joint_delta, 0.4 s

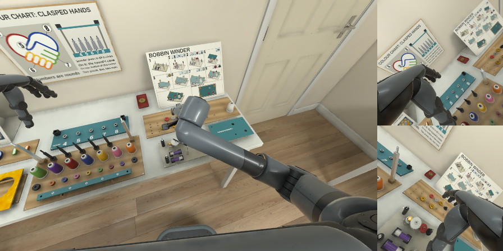R joints 27 26 -49 117 11 -87 50, 516 -8 138, 0 0 -100, 97 23 0, 96, tips 17 -31 111, 31 123 112, 6 125 112, -20 124 109. L joints 3 58 22 130 59 -96 24, 480 402 323, 0 1 -100, -100 -1 0, 96, tips 17 13 122, 29 -106 123, 6 -107 125, -18 -107 121. Torso joints 703. Base. Head -5 52. Camera 125 -4 644, 61 -5 -79, -9 -100 0

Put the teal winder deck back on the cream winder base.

R436621612544596564418500t500508504i500496502m500497501r500500500 L500500500500500500499500 B500500500 E499500
